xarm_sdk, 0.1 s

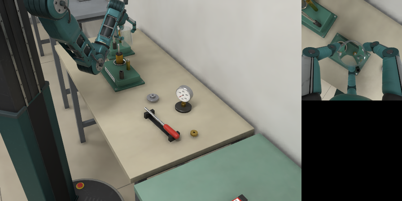R 139 531 257, 14 48 -87, 72 -65 -25, 55, tips 0 -37 152, 32 18 152, -30 17 151. Base. Camera 607 -807 896, -19 77 -60, 97 24 0
arm.set_servo_cartesian([139.4, 530.6, 257.3, -163.9, -25.7, 40.6])
arm.set_gripper_position(318)
arm.move_thumb(0.0, -36.6, 151.8)
arm.move_index(31.7, 18.3, 151.8)
arm.move_middle(-30.1, 17.4, 151.4)
base.move(0.0, 0.0, 0.0)

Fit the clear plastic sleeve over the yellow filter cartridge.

arm.set_servo_cartesian([95.4, 548.1, 254.2, -163.4, -25.7, 46.4])
arm.set_gripper_position(232)
arm.move_thumb(0.0, -25.7, 148.8)
arm.move_index(22.7, 6.3, 147.8)
arm.move_middle(-24.0, 11.3, 149.3)
base.move(0.3, 0.0, 0.0)
